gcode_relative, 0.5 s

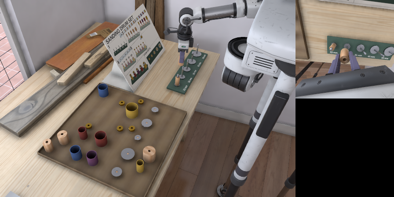R 544 -250 145, 0 0 -100, 36 -93 0, 27. Base. Camera 191 813 952, 32 -64 -70, -89 -46 1

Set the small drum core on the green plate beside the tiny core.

G91 G1 X-6.4 Y-10.8 Z-10.8 A0.0 B0.0 C0.0 S0.0
